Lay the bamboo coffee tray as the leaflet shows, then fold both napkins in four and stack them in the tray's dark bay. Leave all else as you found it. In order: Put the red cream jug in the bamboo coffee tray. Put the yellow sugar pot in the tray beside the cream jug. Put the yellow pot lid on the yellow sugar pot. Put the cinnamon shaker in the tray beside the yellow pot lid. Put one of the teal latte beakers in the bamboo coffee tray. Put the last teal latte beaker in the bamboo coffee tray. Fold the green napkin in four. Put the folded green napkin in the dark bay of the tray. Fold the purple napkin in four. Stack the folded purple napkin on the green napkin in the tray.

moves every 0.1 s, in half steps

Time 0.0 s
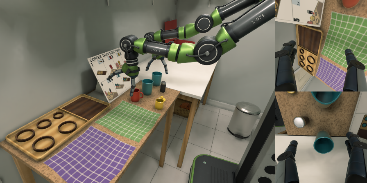C529 R540616540500600500407500537126t500425646i512574647m488574647e601529519 L481606452456588518581548467126t500575645i512426647m488426647e572544416

R505496498t500501500i500499500m500499500 L503498499t500499500i500501500m500501500
R506496505500504500500t500509500i500491500m500491500 L505500503500498500500t500491500i500509500m500509500
R507496517501508503500t500512500i500488500m500488500 L511502508503496499500t500488500i500512500m500512500
R508494540502518505500t500511500i500489500m500489500 L525508517503490499500t500489500i500511500m500511500
R511494565504528509500t500510499i500490499m500490499 L538514527505484498500t500489500i500511500m500511500
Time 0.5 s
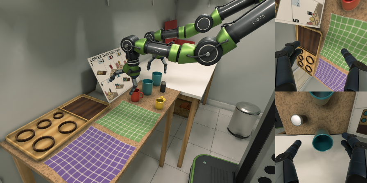C529 R540615544499600501410498543106t500437646i512561647m488561647e601529521 L484607454456588517583548471107t500563646i512439647m488439647e573544416

R516492585506536510500t500511500i500489500m500489500 L549520535505478496500t500489500i500511500m500511500
R521490597506542510500t500511500i500489500m500489500 L554522540507476495500t500489500i500511500m500511500
R526488602506544510500t500512500i500488500m500488500 L560524541505474494500t500493500i500504500m500504500
R530486602505544512500t500511500i500489500m500489500 L562522537506474492500t500492500i500506500m500506500
R533486601505544512500t500511500i500489500m500489500 L566522534506474492500t500498500i500503500m500503500
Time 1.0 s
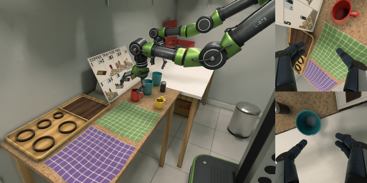C529 R544614563493600506426491566076t500453646i512546647m488546647e607532531 L494612462456589513588545487084t500550646i512449647m488449647e581549418

R537486601506544510500t500501500i500499500m500499500 L566522533505474491500t500497500i500504500m500504500
R541484598504546509500t500509499i500493499m500493499 L570524530506474489500t500489499i500509500m500509500
R546484597504546509500t500504500i500496500m500496500 L571522528504474488500t500500499i500501500m500501500
R549484596504546509500t500505500i500495500m500495500 L575522526504474488500t500491499i500508499m500508499
R555484594504544509500t500508499i500494500m500494500 L575520526502476488500t500505500i500497500m500497500
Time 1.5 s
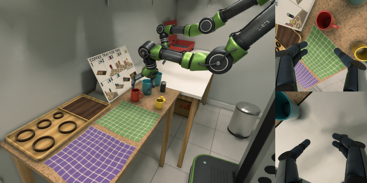C529 R553611587489599513456484588058t500462646i512537647m488537647e616534540 L511618469462592507592538508068t500542645i512457647m488457647e589554418

R558482591504544509500t500518496i500486498m500486498 L577520522502476488500
R562480589504544509500t500499500i500499500m500499500 L579518521503476486500
R564480585504544509500t500494501 L581516518501476485500i500498500m500498500
R569480584503544508500i500507501m500507501 L582516516499476484500
R571478580502544510500 L583516514499476484500
